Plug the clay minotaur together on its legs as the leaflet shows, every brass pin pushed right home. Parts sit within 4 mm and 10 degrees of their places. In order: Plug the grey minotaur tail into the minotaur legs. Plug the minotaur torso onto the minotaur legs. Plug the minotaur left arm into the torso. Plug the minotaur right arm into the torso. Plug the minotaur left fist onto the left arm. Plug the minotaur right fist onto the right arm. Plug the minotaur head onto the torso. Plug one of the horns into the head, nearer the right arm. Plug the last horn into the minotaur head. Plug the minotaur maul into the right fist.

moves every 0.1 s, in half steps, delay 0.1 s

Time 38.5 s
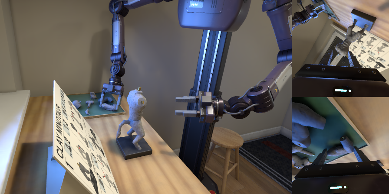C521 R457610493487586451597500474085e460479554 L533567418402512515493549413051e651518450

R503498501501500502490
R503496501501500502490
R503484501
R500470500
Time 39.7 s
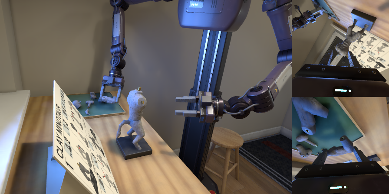C521 R457599493487587452597500474084e460471560 L533567418402512515493549413051e651518450

hold
R503498501496526484500
R503498501492552470500
R503498501490568462500
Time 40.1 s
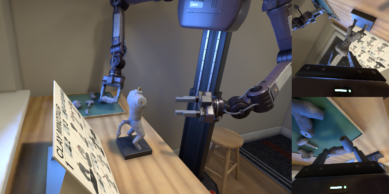C521 R457599493487587452592492461084e460471560 L533567418402512515493549413051e651518450

R503498501488576458500
R503498501489578456500
R503498501489580456500
R502496499489582456500
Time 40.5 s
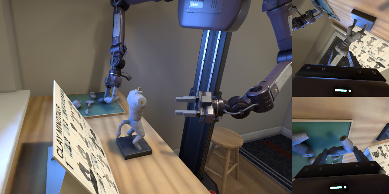C521 R457599493488587452548463421084e461471561 L533567418402512515493549413051e651518450

R503498501489580456500
R503498501489580456500
R503498501488578458500 L501500502
R503498501490572462500 L488500511503500496500
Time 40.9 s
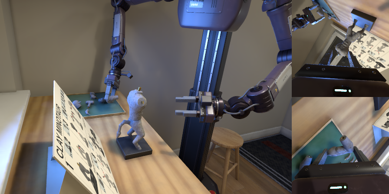C521 R457599493487587452479450416084e461471562 L533567418402512515493549413051e651518450

R503496498491560466500e498498497 L470502524505498493500
R506490485493536474500 L447504536510496490500
R510484469492512482500 L429506546513496486500
R519474448489504476500 L420508554514494483500
